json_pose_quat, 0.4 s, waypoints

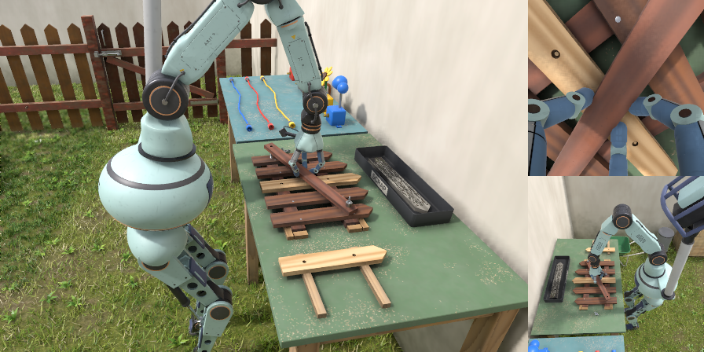R 388 4 69, -4 9 -100, 91 41 0, 34, tips 0 -33 147, 16 13 144, -17 13 144. Base. Camera 64 -1003 673, 16 84 -51, 98 -18 0
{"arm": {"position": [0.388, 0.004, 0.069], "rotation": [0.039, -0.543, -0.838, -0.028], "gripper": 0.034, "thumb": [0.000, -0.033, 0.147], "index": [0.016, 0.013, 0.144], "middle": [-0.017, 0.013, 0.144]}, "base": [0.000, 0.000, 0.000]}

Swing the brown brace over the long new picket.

{"arm": {"position": [0.387, 0.005, 0.062], "rotation": [0.024, -0.540, -0.841, -0.021], "gripper": 0.019, "thumb": [0.000, -0.017, 0.142], "index": [0.015, 0.002, 0.141], "middle": [-0.015, 0.003, 0.142]}}
